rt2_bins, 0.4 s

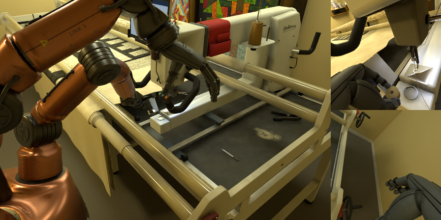R 524 35 557, 0 0 -100, 100 0 0, 81, tips 13 -10 103, 18 89 104, 3 90 105, -11 90 102. L 337 549 183, 45 17 -88, 27 -96 -5, 11, tips 13 -22 104, 13 -54 105, 6 -37 55, -8 -35 50. Camera 539 -437 800, -12 84 -52, 99 13 -1

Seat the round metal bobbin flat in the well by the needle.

0 128 128 128 128 128 128 0 128 128 128 128 128 128 128 128 128 128 128 128 142 133 122 125 139 131 255 128 128 128 128 128 128 128 128 128 128 128 128
